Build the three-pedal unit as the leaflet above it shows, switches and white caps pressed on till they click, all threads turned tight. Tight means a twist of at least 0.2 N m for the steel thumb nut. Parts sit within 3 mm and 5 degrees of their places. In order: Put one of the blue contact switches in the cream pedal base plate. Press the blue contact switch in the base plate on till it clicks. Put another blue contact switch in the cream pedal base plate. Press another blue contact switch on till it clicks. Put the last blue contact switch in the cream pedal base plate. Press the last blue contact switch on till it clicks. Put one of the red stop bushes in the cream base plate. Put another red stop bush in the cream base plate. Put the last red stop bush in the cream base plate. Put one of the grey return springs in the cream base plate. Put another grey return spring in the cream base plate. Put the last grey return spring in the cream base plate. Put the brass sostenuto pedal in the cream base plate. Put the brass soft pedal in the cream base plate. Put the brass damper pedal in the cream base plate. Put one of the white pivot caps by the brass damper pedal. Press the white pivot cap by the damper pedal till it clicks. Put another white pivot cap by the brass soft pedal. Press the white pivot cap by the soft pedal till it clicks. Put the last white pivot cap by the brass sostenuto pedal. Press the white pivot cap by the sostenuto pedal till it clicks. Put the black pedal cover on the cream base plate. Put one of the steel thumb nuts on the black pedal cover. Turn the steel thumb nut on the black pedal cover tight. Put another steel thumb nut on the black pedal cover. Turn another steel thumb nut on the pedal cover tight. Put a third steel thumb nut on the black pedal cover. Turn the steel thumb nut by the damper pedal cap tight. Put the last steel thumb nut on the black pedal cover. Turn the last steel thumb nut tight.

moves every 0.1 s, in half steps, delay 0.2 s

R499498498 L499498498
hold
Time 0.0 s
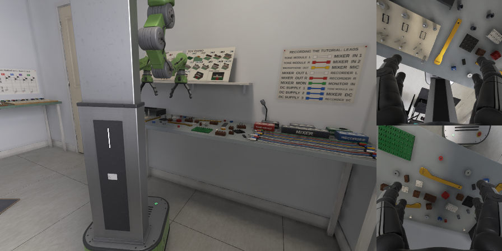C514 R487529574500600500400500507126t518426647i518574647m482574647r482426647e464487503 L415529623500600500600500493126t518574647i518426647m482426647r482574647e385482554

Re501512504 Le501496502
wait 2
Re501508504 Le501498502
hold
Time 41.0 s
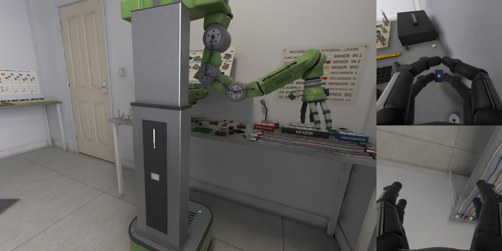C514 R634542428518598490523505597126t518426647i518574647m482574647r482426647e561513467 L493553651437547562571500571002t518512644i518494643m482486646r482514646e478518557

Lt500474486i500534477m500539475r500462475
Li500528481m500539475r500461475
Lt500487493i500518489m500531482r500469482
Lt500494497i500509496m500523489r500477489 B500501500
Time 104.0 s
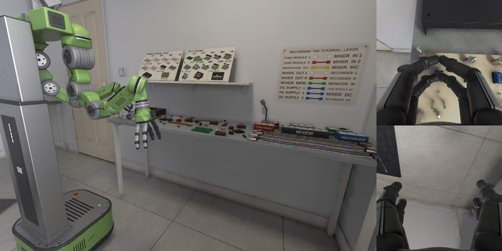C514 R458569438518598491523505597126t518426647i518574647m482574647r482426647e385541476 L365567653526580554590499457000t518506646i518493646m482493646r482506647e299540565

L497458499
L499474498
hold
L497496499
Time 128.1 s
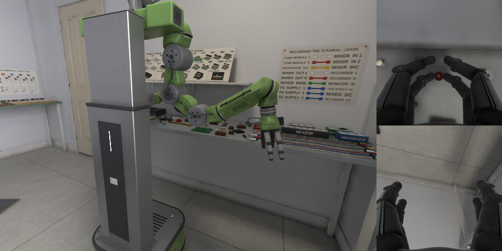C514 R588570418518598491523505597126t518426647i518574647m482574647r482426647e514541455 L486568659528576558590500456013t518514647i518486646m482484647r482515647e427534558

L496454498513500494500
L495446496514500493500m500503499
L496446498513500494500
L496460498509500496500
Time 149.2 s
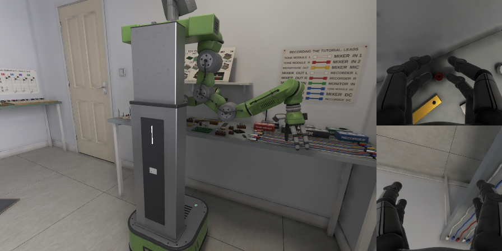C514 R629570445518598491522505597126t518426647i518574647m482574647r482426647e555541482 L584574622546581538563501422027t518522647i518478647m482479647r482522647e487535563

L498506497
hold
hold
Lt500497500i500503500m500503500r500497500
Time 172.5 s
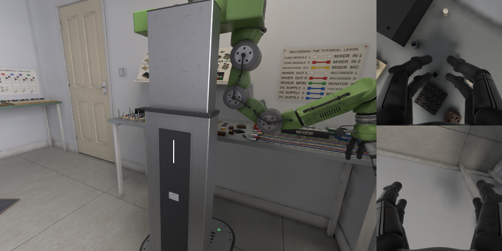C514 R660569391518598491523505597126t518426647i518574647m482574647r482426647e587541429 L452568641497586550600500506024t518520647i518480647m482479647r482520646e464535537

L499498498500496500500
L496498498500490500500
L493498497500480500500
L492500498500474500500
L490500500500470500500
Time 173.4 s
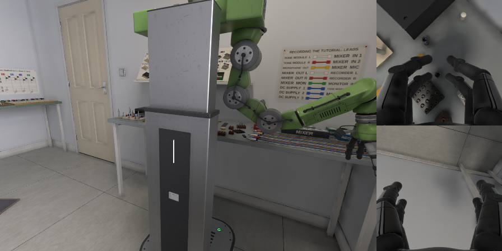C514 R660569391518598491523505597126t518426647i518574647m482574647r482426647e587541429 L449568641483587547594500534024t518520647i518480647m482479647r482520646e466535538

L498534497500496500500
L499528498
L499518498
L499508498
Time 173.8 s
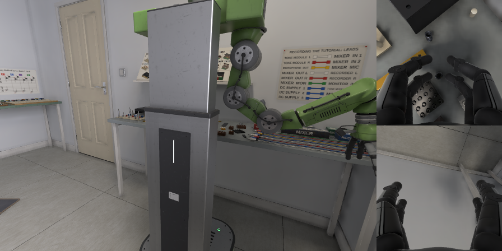C514 R660569391518598491523505597126t518426647i518574647m482574647r482426647e587541429 L449574641480587546591500541024t518520647i518480647m482479647r482520646e467536537

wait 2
Lt500497500i500503500m500503500r500498500
Lt500495500i500506500m500505500r500496500
Lt500495500m500505500
Lt500496500i500504500m500505500r500496500
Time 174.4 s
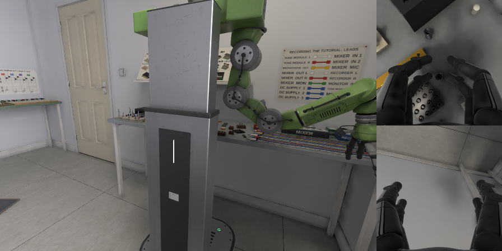C514 R660569391518598491523505597126t518426647i518574647m482574647r482426647e587541429 L449576641480587546591500540023t518520647i518480647m482480647r482520646e467537537

Lt500497499i500504499m500503499
Lt500493497i500510496m500510496r500491497
L499498498t500499500i500501500m500502500r500498500
L499490498t500501501i500498501
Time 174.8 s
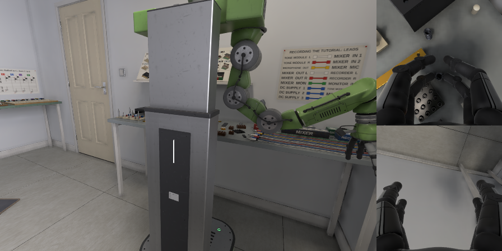C514 R660569391518598491523505597126t518426647i518574647m482574647r482426647e587541429 L449576641480587546591500540012t518514647i518486647m482485647r482515646e467537537

L499478498r500498501
L499464498
L499456498t500501500r500497500
L500462500r500497499
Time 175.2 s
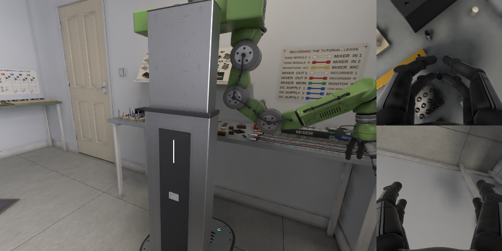C514 R660569391518598490523505597126t518426647i518574647m482574647r482426647e587541429 L449574641480587546591500540009t518513646i518488646m482485647r482515647e467536537

L498472501
L499484498m500503499
Lr500497498
hold
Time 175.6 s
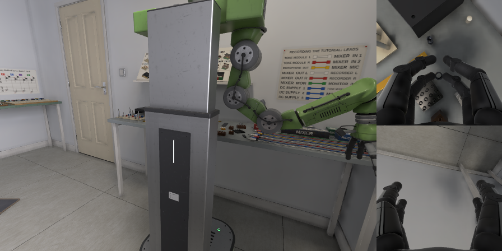C514 R660569391518598491523505597126t518426647i518574647m482574647r482426647e587541429 L449566641480587546591500540010t518513646i518487647m482485647r482514647e467534538

hold
Lm500504499r500497499
hold
L499494498
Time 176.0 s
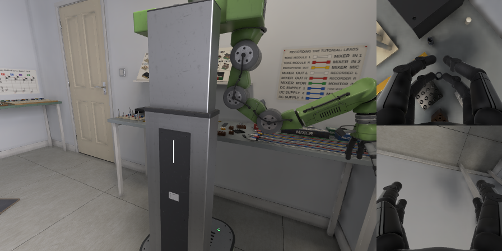C514 R660569391518598491523505597126t518426647i518574647m482574647r482426647e587541429 L449565641480587546591500540010t518513646i518487647m482485647r482514646e467534539

L499488498r500496499
L497474499m500504498
L497460499
L499450498
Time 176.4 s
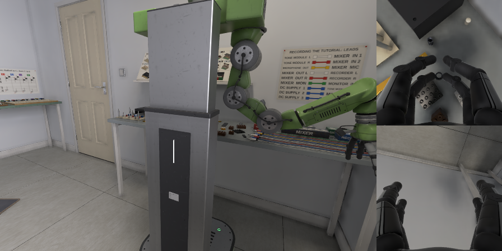C514 R660569391518598490523505597126t518426647i518574647m482574647r482426647e587541429 L449564641480587546591500540010t518513646i518487647m482486647r482514647e467533539

L500448500m500504499
L500456500
L499472498m500505499r500495499
L499486498
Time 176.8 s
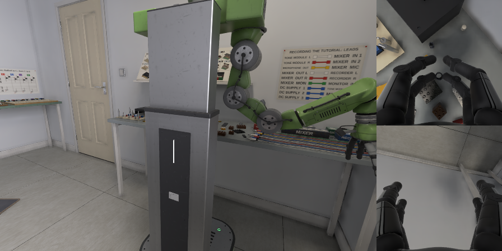C514 R660569391518598491523505597126t518426647i518574647m482574647r482426647e587541429 L449555641480586546591500540010t518513646i518487647m482486647r482514647e467530541

Lm500505498
L499498498r500495498
hold
hold
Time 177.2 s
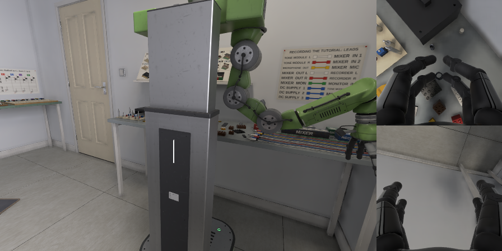C514 R660569391518598491523505597126t518426647i518574647m482574647r482426647e587541429 L449551641480587546591500540010t518513646i518487647m482486647r482514647e467528542

hold
Lr500494498
Lm500505498 B499500500
B498501500
B496503500
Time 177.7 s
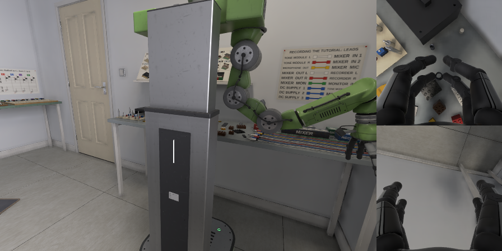C514 R660569391518598491523505597126t518426647i518574647m482574647r482426647e587541429 L449551641480587546591500540010t518513646i518487647m482486647r482514647e467528542

B495504500
Lr500494497 B494505500
Lm500506498 B493506500
B493506500
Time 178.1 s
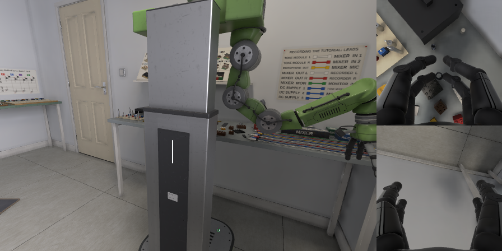C514 R659570390518598491523505597126t518426647i518574647m482574647r482426647e586541428 L448551640480587546591500540010t518513646i518487647m482486647r482514647e465528541

B492506500
Lr500494498 B492506500
B492506500
B492506500
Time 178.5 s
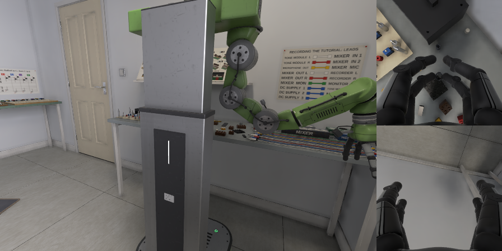C514 R655569389518598490523505597126t518426647i518574647m482574647r482426647e582541427 L444551638480587546591500540010t518513646i518487647m482486647r482514646e462528539

B492506500
B493506500
B494505500
Lm500507498r500494499 B495504500
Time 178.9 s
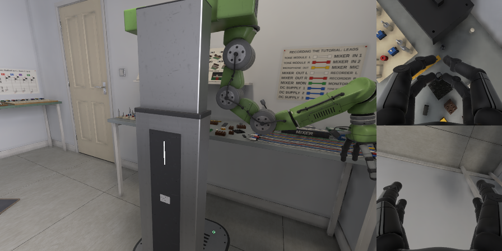C514 R651569387518598491523505597126t518426647i518574647m482574647r482426647e578541425 L440551636480587546591500540010t518513646i518487647m482486647r482514646e458528537

B496503500
hold
Lr500493498
B499501500
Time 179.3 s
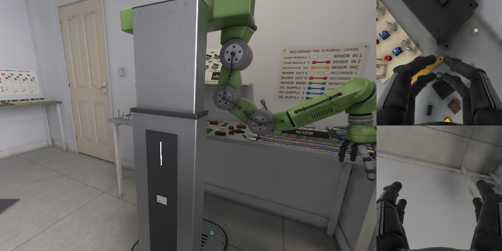C514 R649569386518598490523505597126t518426647i518574647m482574647r482426647e576541424 L437551635480587546591500540010t518513646i518487647m482486647r482514647e455528536

B498502500
B497503500
Lr500493497 B495503500
B494504500
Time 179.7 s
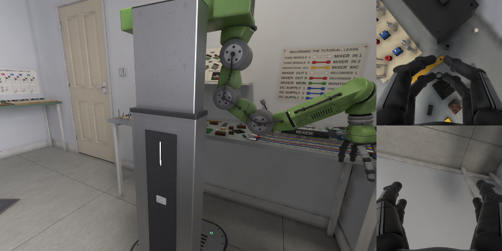C514 R648570385518598490523505597126t518426647i518574647m482574647r482426647e575541423 L437551635480587546591500540010t518513646i518487647m482486647r482514647e454528536

B493506500
Lr500493497 B493506500
B492506500
B492506500
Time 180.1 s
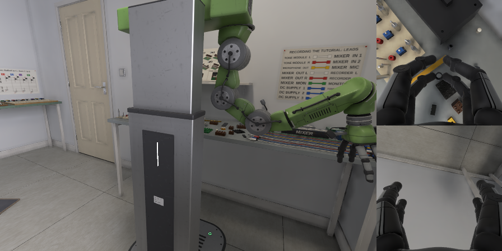C514 R645569384518598491523505597126t518426647i518574647m482574647r482426647e572541422 L434551633480587546591500540010t518513646i518487647m482486647r482514647e452528534

B492506500
B493505500
B495505500
B496504500
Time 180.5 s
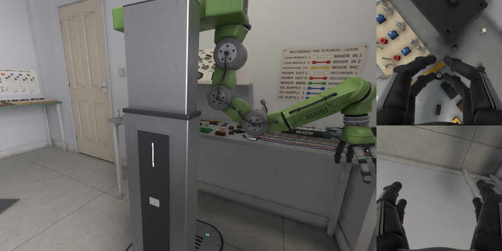C514 R642569382518598490523505597126t518426647i518574647m482574647r482426647e568541420 L430551632480587546591500540010t518513646i518487647m482486647r482514647e448528532

B497502500
hold
Lm500507497
hold
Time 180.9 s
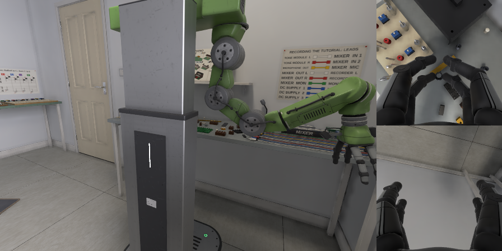C514 R639569381518598490523505597126t518426647i518574647m482574647r482426647e566541419 L428551631480587546591500540010t518513646i518487647m482486647r482514647e446528531

hold
hold
L489502495r500492498
L477504491500502500500
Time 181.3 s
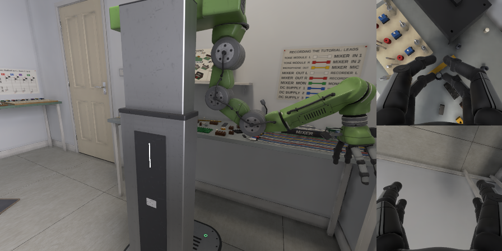C514 R639569381518598491523505597126t518426647i518574647m482574647r482426647e566541419 L428551630480587546591500540010t518513646i518487647m482486646r482514647e446528531

L455510484
L438516477500504500500r500492497
L419522470500506500500m500508498
L405524468500506500500
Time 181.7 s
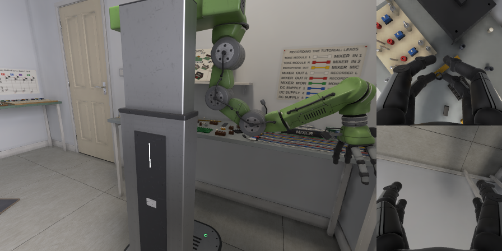C514 R639569381518598491523505597126t518426647i518574647m482574647r482426647e566541419 L423552629480587546592500540010t518514646i518487647m482486646r482514647e444529530

L400526466500506500500
L403526467500506500500
L412526470500504500500
L424526474500504500500m500508497
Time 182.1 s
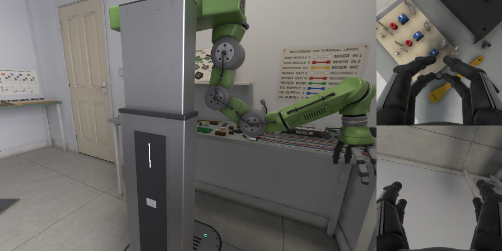C514 R639569381518598491523505597126t518426647i518574647m482574647r482426647e566541419 L404558623482587547594500535010t518514646i518487647m482486647r482513647e435532525

L452528482
L476532490
L492526496501500502500r500493496
L499518498
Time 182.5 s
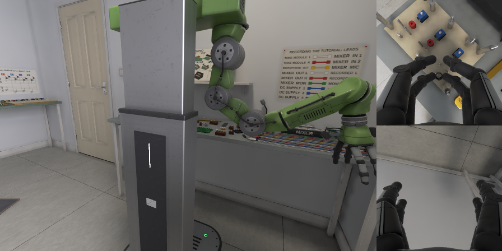C514 R639569381518598491523505597126t518426647i518574647m482574647r482426647e566541419 L389563618484587547595500533010t518514646i518487647m482486647r482513647e429534522

L502508499m500508496
hold
hold
Lr500492498
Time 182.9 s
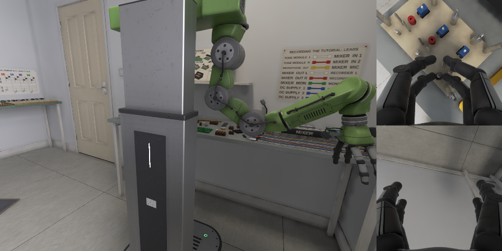C514 R639569381518598490523505597126t518426647i518574647m482574647r482426647e566541419 L388568618484587547595500532010t518514646i518487647m482486647r482514646e429535521

L499498498
L498500497
L497502495m500508498
L497502495r500491497
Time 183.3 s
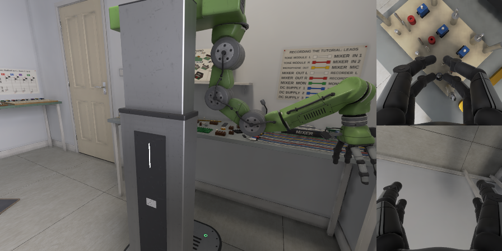C514 R639569381518598490523505597126t518426647i518574647m482574647r482426647e566541419 L388568618484587547595500532010t518514646i518487647m482487646r482514646e429535521

L498502497
L501504497
L501506497m500508497
L500508500
